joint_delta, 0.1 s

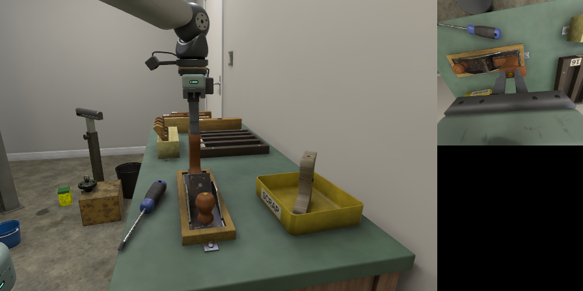R joints -27 25 5 81 -2 74 -145, 515 281 150, 0 0 -100, 5 100 0, 19. Torso joints 419. Camera 464 -307 287, 17 94 -30, 98 -18 0

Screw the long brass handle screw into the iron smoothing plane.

R502499504501498500483500
